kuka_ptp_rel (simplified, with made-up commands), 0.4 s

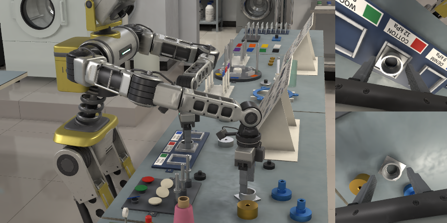R joints 88 34 -106 52 -80 75 -156, 578 -304 871, 0 1 -100, 11 99 1, 68. L joints 75 17 -96 111 -108 85 -65, 322 5 853, 0 0 -100, -34 94 0, 67. Torso joints 415. Base. Camera 768 -1701 1567, -27 91 -32, 96 28 -2

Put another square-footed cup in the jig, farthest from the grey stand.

R: PTP_REL {A1 0.03, A2 -0.01, A3 -0.01, A4 0.04, A5 -0.02, A6 0.01, A7 0.05}
L: PTP_REL {A1 2.87, A2 6.71, A3 2.32, A4 7.44, A5 3.34, A6 2.11, A7 -0.54}
